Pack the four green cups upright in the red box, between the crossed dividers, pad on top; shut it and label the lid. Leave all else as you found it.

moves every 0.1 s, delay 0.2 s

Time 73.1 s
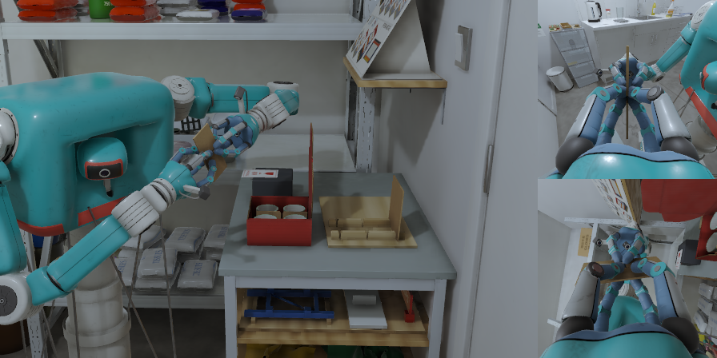C518 R462588567555470578455568558015t500486623i515500623m500514623r485500623e373643516 L468584573444520420434431529003t500508622i508500622m500492622r492500622e506578688

Rt500500499i495500500m500495500r505500500 Li486501492m499514492r513501493
Ri494500500m500498500r505500500 Li486501492m499514492r513501493
Rt500499499i499500499m500499499r506500499 Li486501492m499514492r513501493
Rt500503499i496500498m500496498r503500498 Li486501491m499514491r513501492
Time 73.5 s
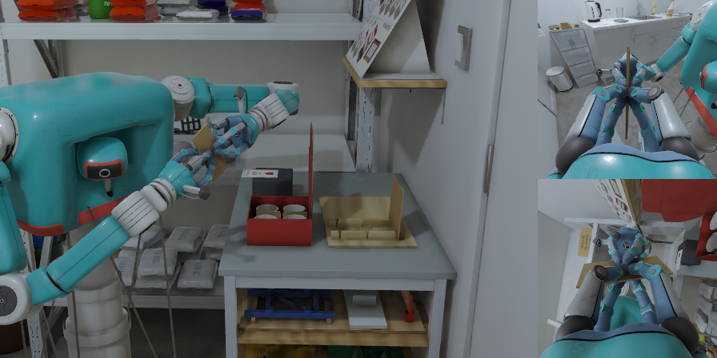C518 R462588567556470578455568558007t500489624i511500624m500509624r490500624e373643516 L468584573444520420434431529003t500508622i508500622m500492622r492500622e506578688

Rt500508497i489500494m500489494r509500494 Li486501491m499514491r513501492
Rt500511494i483500490m500484490r514500490 Li486501491m499514491r513501492
Rt500512494i481500489m500482489r517500490 Li486501491r513501492
Rr516500490 Li486501492m499514492r513501493
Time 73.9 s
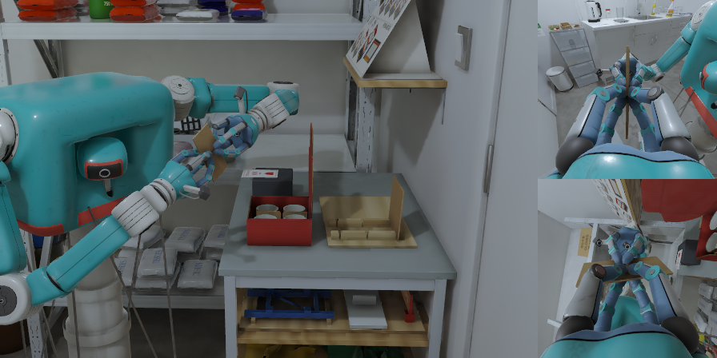C518 R462588567555470578455568558004t500490623i509500623m500508623r492500623e373643516 L468584573444520420434431529003t500508622i508500622m500492622r492500622e506578688

Rt500510495i483500490 Li486501492m499514492r514501493
Li486501492m499514492r514502493
Rt500510494r515500491 Li486502491m499514491r514502492
Li486502491m499514491r514502492
Lt500493496i489501494m499511494r510501494
Lt500498499i496500498m500504498r504500498
Lt500501500i501500500m500499500r499500500
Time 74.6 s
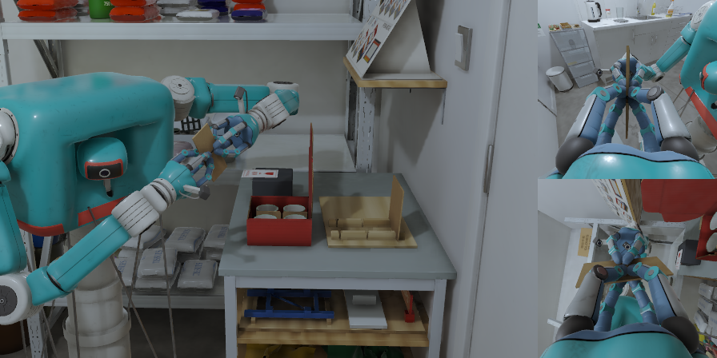C518 R462588567556470578455568558003t500491622i509500623m500507623r493500623e373643516 L468584573444520420434431529003t500508622i508500622m500492622r492500622e506578688

Lt500502500i502500500m500498500r498500500
Lt500503500i503500500m500497500r497500500
Lt500504500i504500500m500496500r496500500
hold
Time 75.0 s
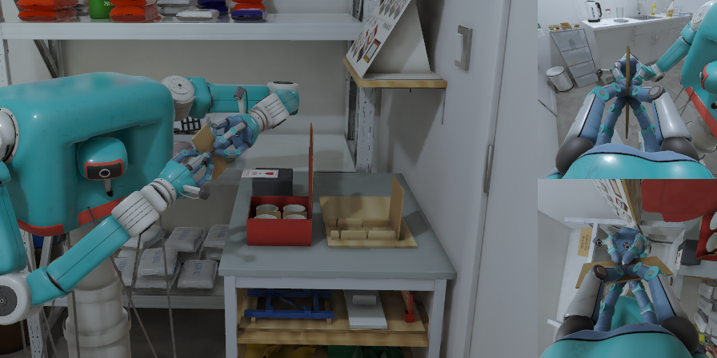C518 R462588567555470578455568558003t500491622i509500623m500507623r493500623e373643516 L468584573444520420434431529007t500510622i510500623m500490623r490500623e506578688

Lr497500500
Lt500500499r499500500
Ri484501490r514501491 Lt500499500i501500500m500499500r499500500
Lt500501500i501500500m500498500r499500500
Ri484501490r514501491 Lt500502501i502500500r498500500
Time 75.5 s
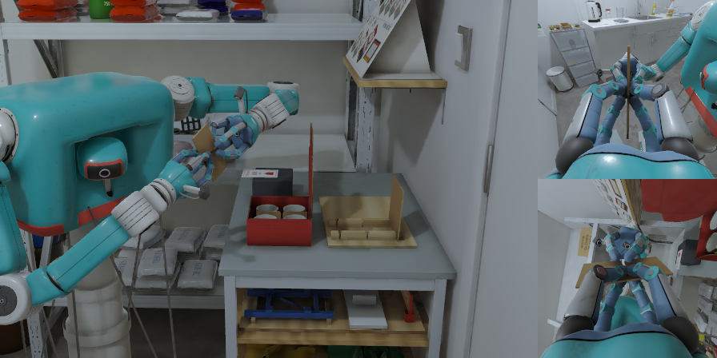C518 R462588567555470578455568558003t500491622i509500623m500507623r493500622e373643516 L468584573444520420434431529015t500514622i514500623m500485623r486500623e506578688

Ri484501490r514501491
Ri484501490r514501492 L500498502
Ri484501490r514501492 L506493510
Ri484502490r514502491 L512488520501501500500
Ri484502490r515502491 L517491530506502502500
Ri484502491r515502491 L520497537512503506500
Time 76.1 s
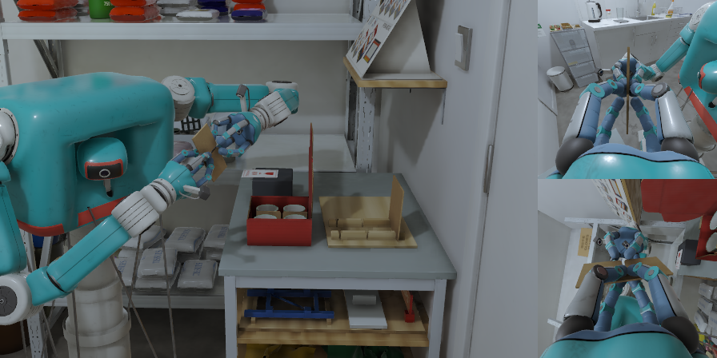C518 R462588567555470578455568558003t500491622i509500623m500507623r492500623e373643516 L471582577443520420434430529017t500515623i515500623m500485623r484500623e504577692

Ri484502490r514502491 L522504545516504509500e482480531
Ri484502490r514502491 L523509550519505512500t500501500i501500500m500499500e483479528
Rt500511493i484502490r514502491 L524511551519504515500e482480524
Ri484502491r514502492 L526511550517503516500
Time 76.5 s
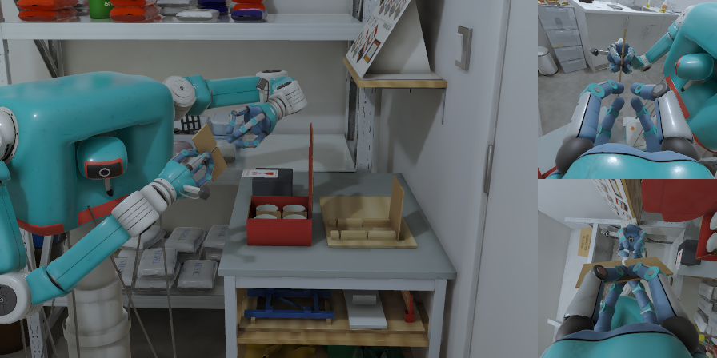C518 R462588567555470578455568558003t500491622i509500623m500507623r493500622e373643516 L480584596436529429445418516017t500515623i516500623m500485623r484500623e496570705

Ri484502491r514502492 L529509550514501517500
Ri484502491r514502492 L532508549513499517500t500501500r499500500
Ri484502490r514502492 L535507547510496516500
Ri484502490r514502492 L538507544508494514500
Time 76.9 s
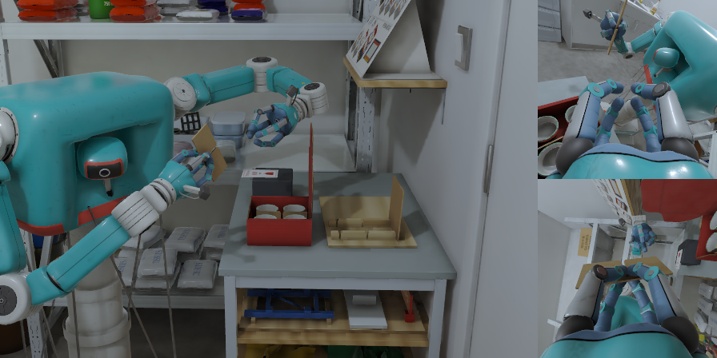C518 R462588567555470578455568558002t500492622i509500623m500507623r492500623e373643516 L492588618428526436468405497019t500516623i516500623m500484623r484500623e490564712

Ri484502490r514502491 L541506540506492511500
Ri484503491r514503492 L545505537505490508500i501500500m500499500
Ri484503491r514503492 L549505530503487503500
Ri484503491r514503492 L551505521500486498500e506509495
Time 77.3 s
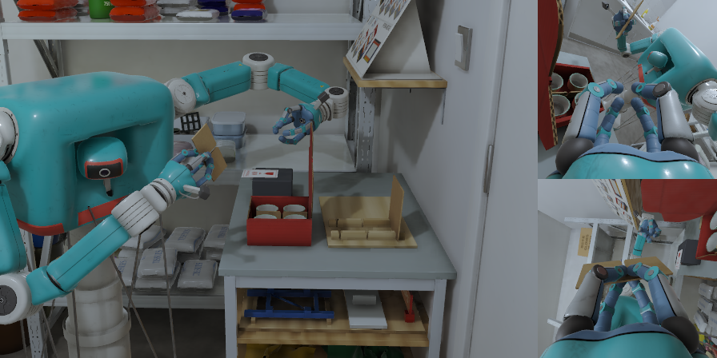C518 R462588567555470578455568558002t500492622i508500623m500507623r493500623e373643516 L510591636432521429486402485020t500517623i516500623m500484623r483500623e488563714

Ri484503490r514503492 L553507506497485492500
Ri484503490r514503492 L554508492495485486500t500501500r499500500
Ri484503490m499483490r514503492 L552509481494486483500
Ri484503491m499483490r514503492 L549508474494487481500
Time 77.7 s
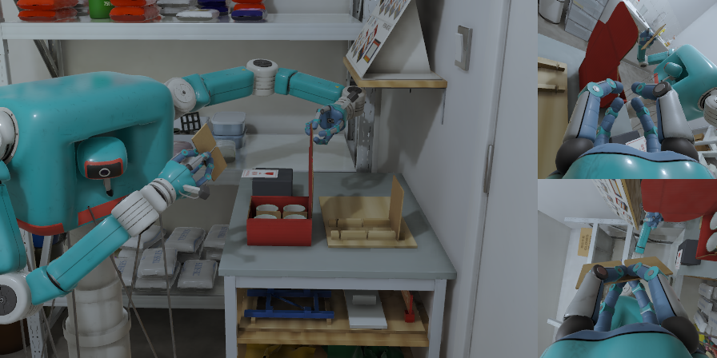C518 R462588567556470578455568558002t500492622i508500623m500507623r492500623e373643516 L533594639451524416479403485021t500517623i517500623m500483623r483500623e492570710

Ri484503491m499483490r514503492 L547508469496489479500
Ri484503491m499483490r514503492 L545507465498490479500
Ri484503490r514503491 L542506462500490478500
Ri484503490m499483489r514503491 L539507460503491478500
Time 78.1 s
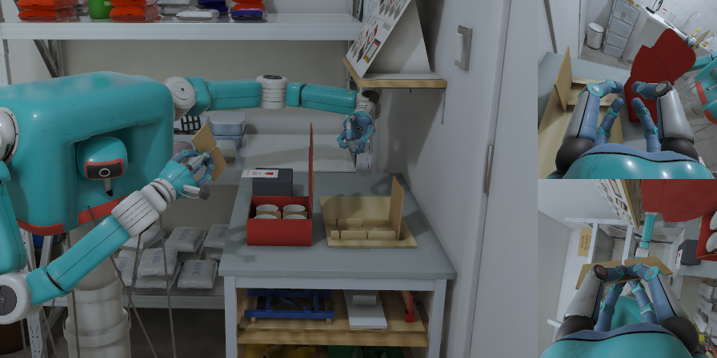C518 R462588567556470578455568558002t500492622i509500623m500507623r492500623e373643516 L552598628471529409457411485021t500518623i517500623m500483623r483500623e498576702

Ri484503490m499483489r514503491 L535509458508493479500e516498466
Ri484503490m499483489r513503492 L529513457512495483500
Ri484503490m499483489r513503492 L520514464513496488500
Ri485503491m499483490r513503493 L511514474511497494500
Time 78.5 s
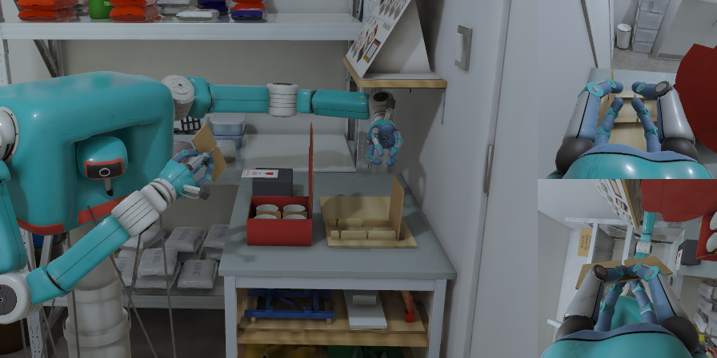C518 R462588567555470578455568558002t500492622i508500623m500507623r493500622e373643516 L570604608493544411433432471021t500518623i517500623m500483623r483500623e507578684

Ri485503491m499483490r514503492 L504507487506498497500
Ri485503491m499483490r514503492 L501501496
Ri485503490m499483489r515503491
Ri485503490m499483489r514503491
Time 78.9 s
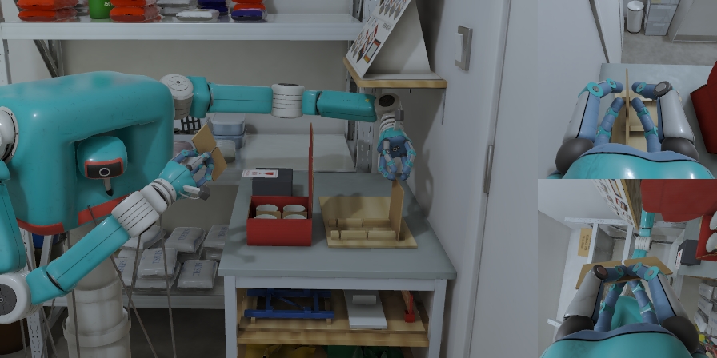C518 R462588567555470578455568558002t500492622i508500623m500507623r492500623e373643516 L574608601498554416430439463021t500518623i517500623m500483623r483500623e509578678

Ri485503491m499483489r514503492 L499500500
Ri485503491m499483489r514504492 L499506501
Ri485504491m499483489r513504492 L499513501500500498500
Ri485504491m499483489r514504492 L500516500
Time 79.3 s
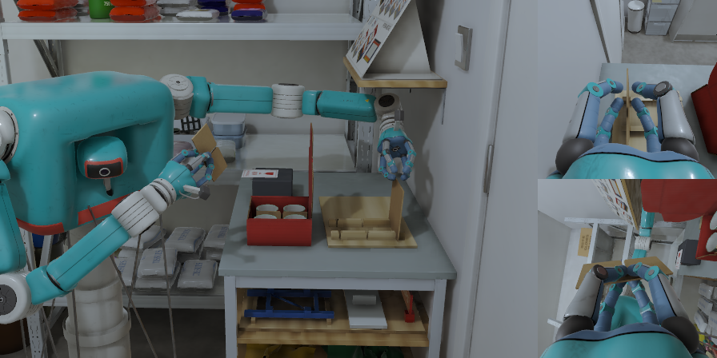C518 R462588567555470578455568558002t500492622i509500623m500507623r492500623e373643516 L574609601499554416430439463021t500518623i517500623m500483623r483500623e509578678

Ri485504491m499483489r514504492 L500514500
Ri485504491m499483489r514504492 L500508500
Ri485504491m499483489r514504492
Ri485504491m499483489r514504492 L499498501
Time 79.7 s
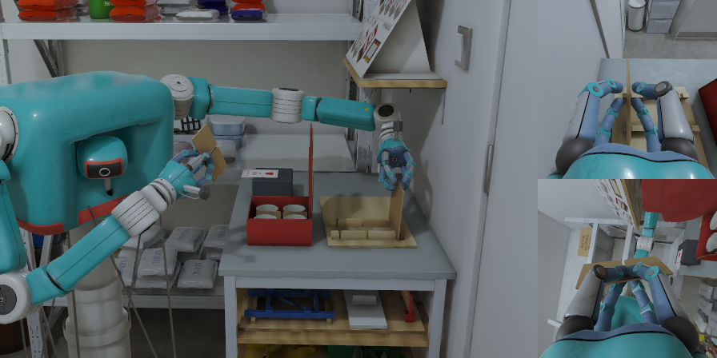C518 R462588567555470578455568558002t500492622i509500623m500507623r492500623e373643516 L574615601499554416429441463021t500518623i517500623m500483623r483500623e509581677

Ri485504491m499483489r514504492 Lt500497500i497500500m500504500r503500500
Ri485504491m499483489r514504492 Lt500496500i496500500r504500500
Ri485504491m499483489r514504492 Li496500500m500504500
Ri485504491m499483489r514504492 Lt500496500i495500500m500505500r504500500
Ri485504492m499483489r514504492 Lt500496500i495500500m500505500r504500500
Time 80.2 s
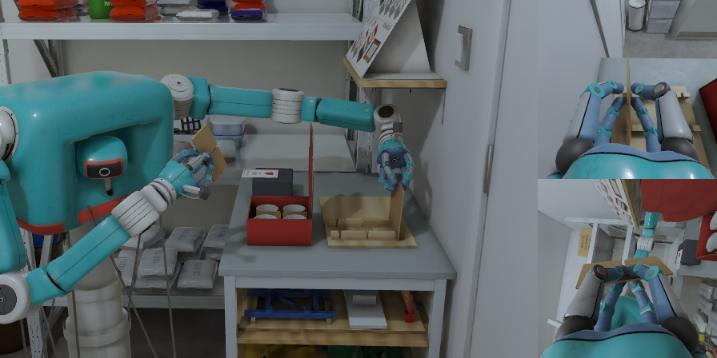C518 R462588567555470578455568558002t500492622i509500623m500507623r492500623e373643516 L574616601499554416429441463015t500514623i514500623m500486623r485500623e509581677

Ri485504492m499483489r513504492 Lt500496500i495500500m500505500r504500500
Ri485504492m499483489r513504492 Lt500496500i495500500m500505500r505500500
Ri485504491m499483489r514504492 Lt500496500i495500500m500505500r505500500
Ri485504491m499483489r513504492 Lt500499500i498500499m500502499r502500499
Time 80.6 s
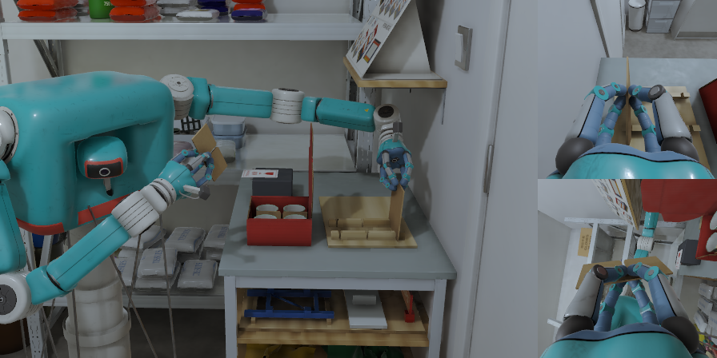C518 R462588567555470578455568558002t500492622i509500623m500507623r492500623e373643516 L574616601499554416429441463007t500511623i511500623m500490623r488500623e509581677

Ri485504491m499483489r513504492 Lt500495496i490500494m500509494r509500494
Ri485504491m499483489r513504492 Lt500490493i483500489m500516489r516500489
Ri485504491m499483489r513504492 Lt500487492i480500487m500519487r519500487
Ri485504491m499483489r513504492 Lt500489493i482500488r518500489
Ri485504491m499483489r513504492
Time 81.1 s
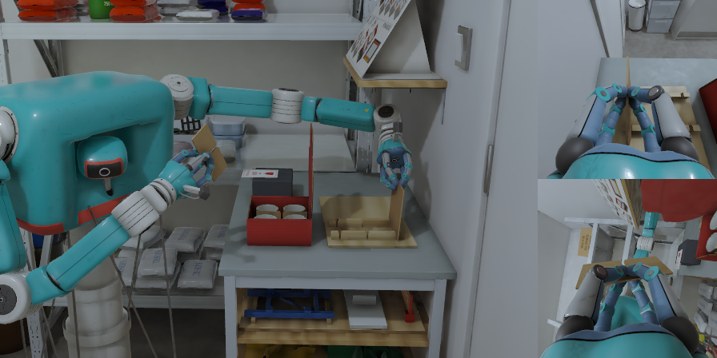C518 R462588567555470578455568558002t500492622i509500623m500507623r493500623e373643516 L574616601499554416429441463002t500508622i508500623m500493622r491500622e509581677

Rt500510494i485504491m499483489r513504493 Lt500490494m500517489
Ri485504491m499483489r513504493
Ri485504491m499483489r513504492
Ri485505492m499483489r514504492 L499497500
Ri485505492m499483489r514505492 L499489500
Ri485505491m499483489r513505492 L499479501500499499500
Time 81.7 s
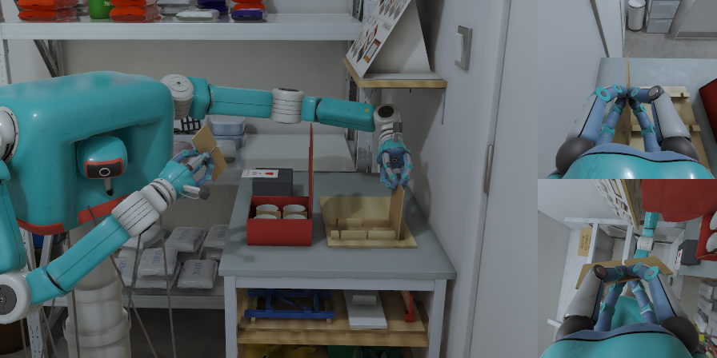C518 R462588567555470578455568558002t500491622i509500623m500507623r492500623e373643516 L574616601499554416429441463002t500508622i508500622m500493622r491500622e509581677

Ri485505491m499483489r513505492 L499476504498496495500
Ri485505491m499483489r513505492 L499478507496493490500
Ri485505491m499482489r513505492 L497487516495486486500
Ri485505491m499482489r513505492 L495495524494478485500
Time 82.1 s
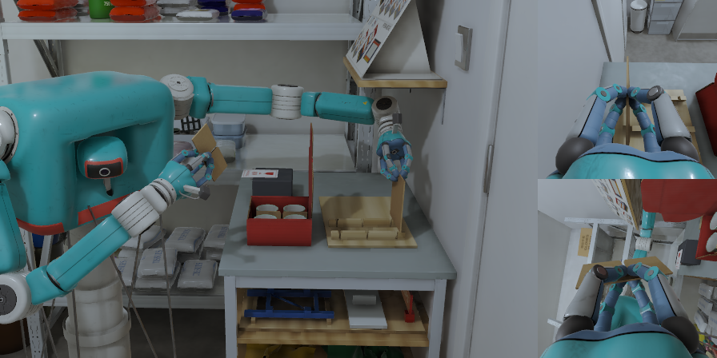C518 R462588567555470578455568558002t500491622i509500623m500507623r493500623e373643516 L574608602505552415427443461002t500508622i508500622m500493622r491500622e507578685

Ri485505492m499482489r513505493 L492500529491474489500
Ri485505492m499482489r513505493 L490502529488473493500
Ri485505491m499482488r513505492 L489503529486472495500
Ri485505491m499482489r514505492 L486501530486472493500e482472520
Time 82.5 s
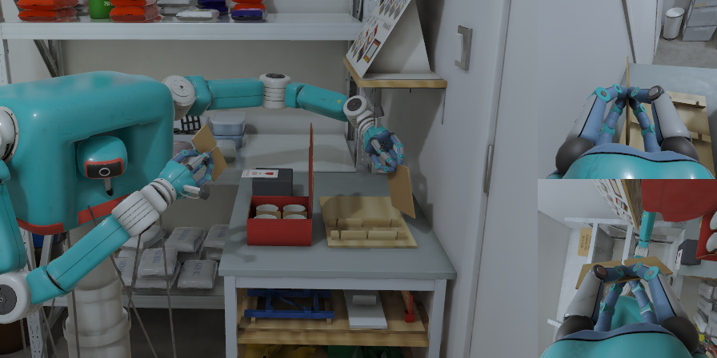C518 R462588567555470578455568558002t500491622i509500623m500507623r493500623e373643516 L573606611537542417432452445002t500508622i508500622m500493622r491500622e498574702

Ri485505491m499482489r514505492 L484500533492473489500e485475514
Ri485505491m499482489r513505492 L483500537500473487500
Ri486505491m499482488r513505492 L481498538508474488500
Ri486505491m499482488r513505492 L480497536514477490500
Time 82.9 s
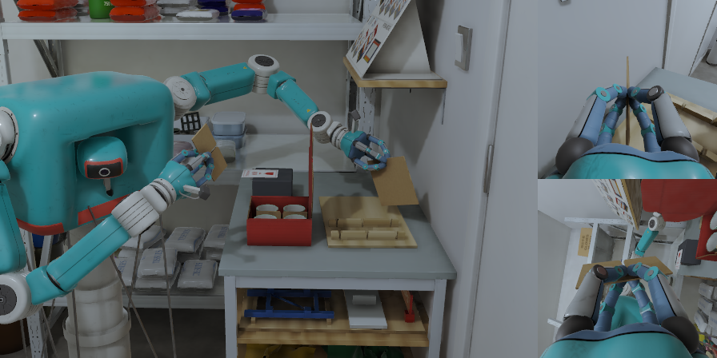C518 R462588567555470578455568558002t500491622i509500623m500507623r493500623e373643516 L567607627575521438454450427002t500508622i508500622m500493622r491500622e489561713

Ri486505491m499482488r513505492 L484497529515483493500
Ri486505492m499482489r513505493 L488497521512489496500
Ri486505492m499482489r513505493 L494497511506494498500
Ri486505492m499482489r513505493 L498498503502498499500
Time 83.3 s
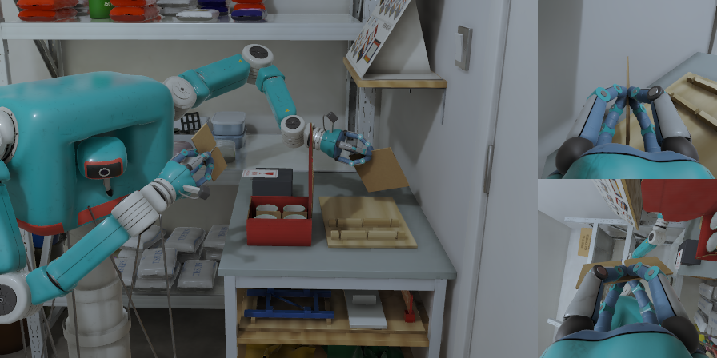C518 R462588567555470578455568558002t500491622i509500623m500507623r493500623e373643516 L560607641592519466473470409002t500508622i508500622m500493622r491500622e485556715

Ri486505492m499482489r514505492
Ri486505492m499482489r514505492
Ri486506492m499482489r513505492
Ri486505492m499482489r513505492
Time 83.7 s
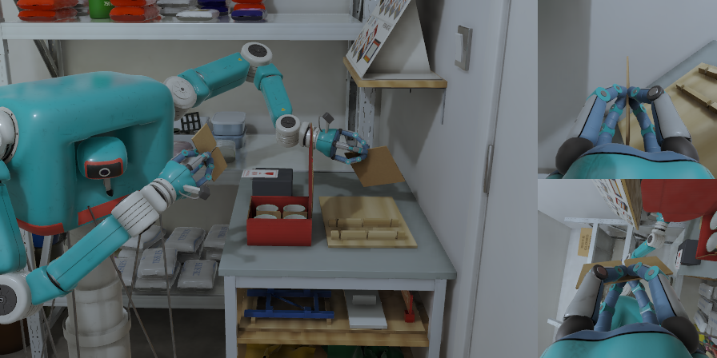C518 R462588567555470578455568558002t500491622i509500623m500507623r493500623e373643516 L559607643593519470475474407002t500508622i508500622m500493622r491500622e485556715

Ri486505492m499482489r513505492 L500498500
Ri486505492m499482489r513505493
Ri486505492m499482489r513505493 L500498500
Ri486505492m499482489r513505493
Ri486505492m499482489r514505492
Ri486505492m499482489r514505492
Ri486505492m499482488r514505492
Ri486505492m499482488r513505492 L500498499 B500500502
R500499501500499500500i486505492m499482488r513505492 L500498498 B500500503
R500499502i486505492m499482489r513505492 L501499497 B499500506
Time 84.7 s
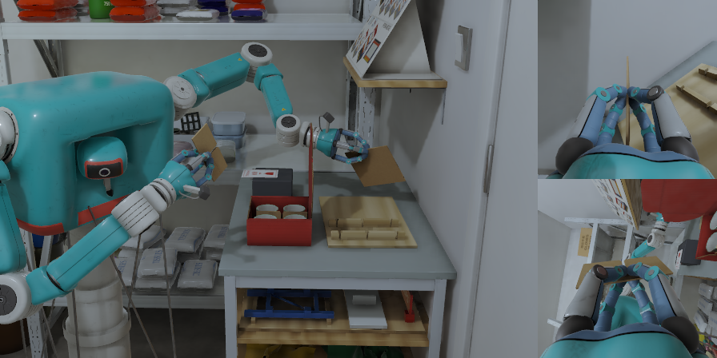C518 R462588567555470578455568558002t500491622i509500623m500507623r493500623e373643516 L559606642593519470475474407002t500508622i508500622m500493622r491500622e485556715

R501498503500499500500i486505492m499482488r513505492 L501499497500501500500 B499500509
R500498505500499500500i486505492m499482488r513505492 L500498497 B500500511
R501498504500499500500i486505492m499482488r513505492 L501498495 B500501512
R501499503500499500500i486505492m499482488r513505492 L502499491500501500500 B499501514
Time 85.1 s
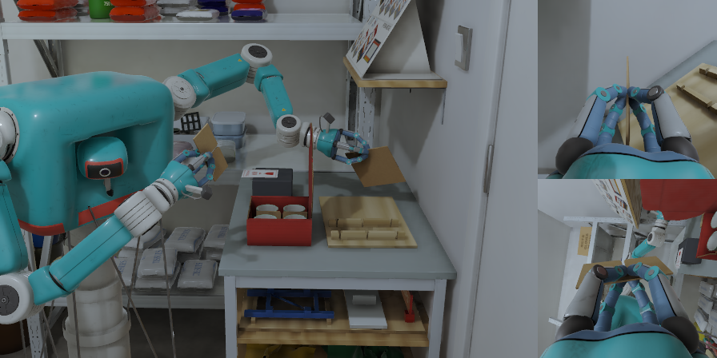C518 R463588569553470579453568557002t500491622i509500623m500507623r493500623e375643516 L559606643593519470476474407002t500508622i508500622m500493622r491500622e484557716

R500498504i486505492m499482488r513505492 L502498489500502500500 B498502515
R500498504i486505492m499482488r513505492 L503498487500503500500 B499502516
R501499503i486505492m499482488r513505492 L505498484500503500500 B499503517
R502500503500499500500i486505492m499482488r513505492 L506499482499503500500 B498503518
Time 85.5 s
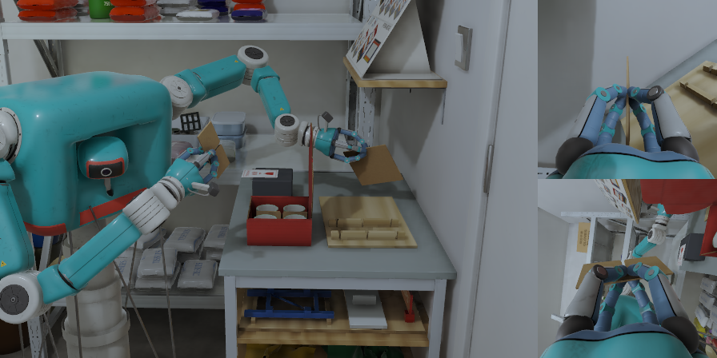C518 R464588573550470581451567555002t500491622i509500623m500507623r493500623e378643516 L558606645594519472477474406002t500508622i508500622m500493622r491500622e482559718

R500499503i486505492m499482488r513505492 L505498481499503500500 B498504520
R499498504i486505492m499482488r513505492 L504498482500503500500 B499505522
R501498504500499500500i486505492m499482488r513505492 L505499481500504500500 B498505523
R502499503i486505492m499482488r513505492 L507499478500504500500 B498506523
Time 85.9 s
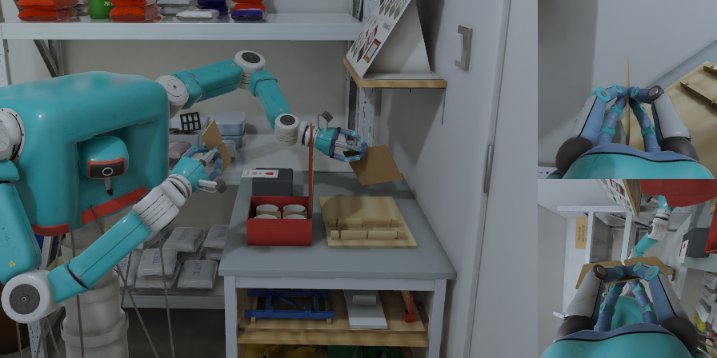C518 R465588578545470584447567552002t500491622i509500623m500507623r493500623e383642516 L558606646594519472478473406002t500508622i508500622m500493622r491500622e479563720

R500498503i486505492m499482488r513505492 L506498476500504500500 B498507525
R500498503i486505492m499482488r513505492 L507498475500504499500 B497508524
R501499502i486505492m499482488r513505492 L508500473500505500500 B496509523
R500499503i486505492m499482488r513505492 L507498473500505500500 B495509525
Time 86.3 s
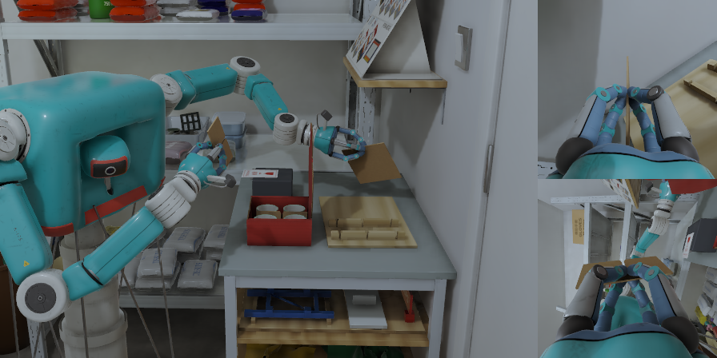C518 R468588585538470588443567547002t500491622i509500623m500507623r493500623e391642517 L558606648594519473479473406002t500508622i508500622m500493622r491500622e475569722

R500499504i486505492m499482488r513505492 L506498474500505500500 B495510526
R500499504i486505492m499482488r513505492e501501506 L507498474500505500500 B495511528
R501499504500499500500i486505492m499482488r513505492 L508499475500504500500 B495512528
Ri486505492m499482488r513505492 L508499473500504500500 B495513527
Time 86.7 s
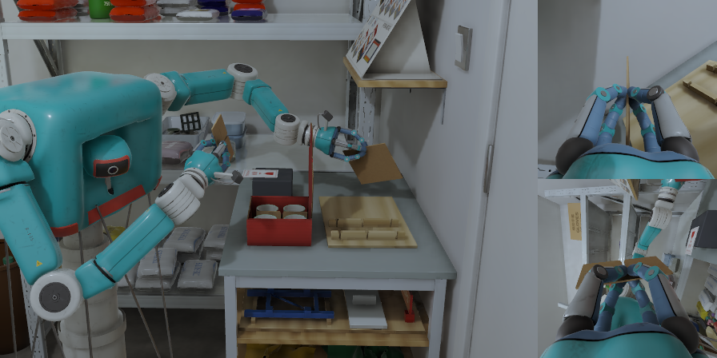C518 R468588592531470590440567543002t500491622i509500623m500507623r493500623e397642519 L558606648594519473479473406002t500508622i508500622m500493622r491500622e472573722

R499498502i486505492m499482488r513505492 L507498472500505500500 B495514527
R499498502i486505492m499482488r513505492 L508498471500505500500 B494515526
R500498502i486505492m499482488r513505492 L508498471500505500500 B494516526
R499498502i486505492m499482488r513505492 L507498473500505500500 B494517527
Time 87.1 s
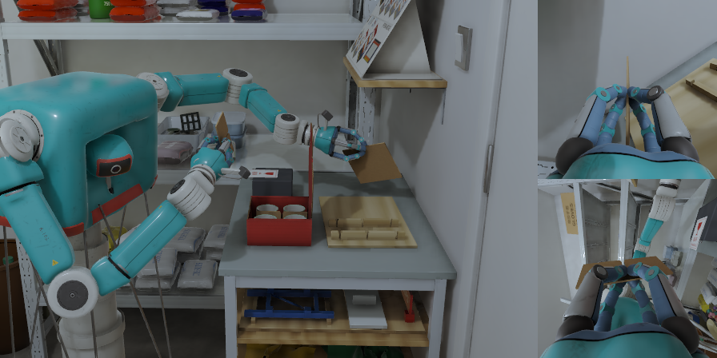C518 R469588598525470592437567539002t500491622i509500623m500507623r493500623e402642520 L559606649594520474479473406002t500508622i508500622m500493622r491500622e470576722

R499499503i486505492m499482488r513505492 L507498476500505499500 B494518526
R500499502i486505492m499482488r513505492 L507499474500505499500 B494519525
Ri486505492m499482488r513505492 L506498475500504500500 B494520524
R500499501500501500500i486505492m499482488r513505492 L506498475500504500500 B494521522
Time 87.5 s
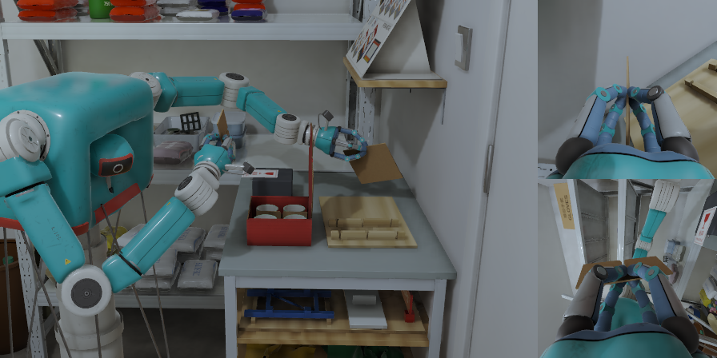C518 R469588604518470594434567534002t500491622i509500623m500507623r493500623e407642521 L559606648594519473479473406002t500508622i508500622m500493622r491500622e467578720

Ri486505492m499482488r513505492 L506498475500504500500 B494522522
R498498502i486505492m499482488r513505492 L505499478500504500500 B495523521
R499498501i486505492m498482488r513505492 L505498479500504500500 B495524520
R500499500500501500500i486505492m498482488r513505492 L506499481500504500500 B495525516
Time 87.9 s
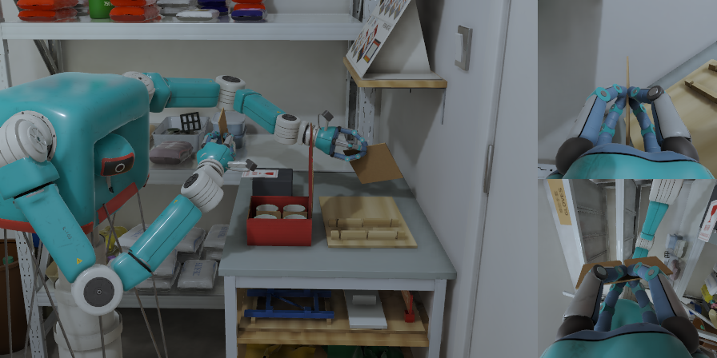C518 R468588609514470594433567531002t500491622i509500623m500507623r493500623e412642523 L559606648594519473478474406002t500508622i508500622m500493622r491500622e465580718

R500499498i486505492m498482488r513505492 L505498478500504500500 B495525515
Ri486505492m498482488r513505492 L503497482500503500500 B495526515
Ri486505492m498482488r513505492 L503498485500502500500 B495527513
R499499500500501500500i486505492m498482488r513505493 L502498487500502500500 B496527513
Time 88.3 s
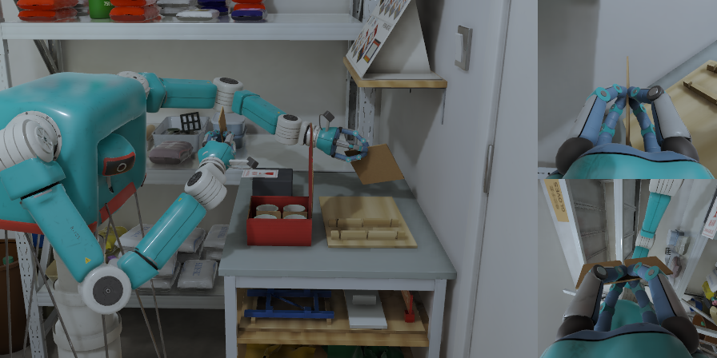C518 R468588613510470595432567528002t500491622i509500623m500507623r493500623e415642524 L560606646594519472477474406002t500508622i508500622m500493622r491500622e463581716

Ri486505492m498482488r513505493 L502498490500502500500 B497527512
Ri486505492m498482488r513505492 L502499492500502500500 B497528507
R500499498500501499500i486505492m498482488r514505492 L502499489500502500500 B497529503
R499498496500502499500i486505492m498482488r514505492 L501498489
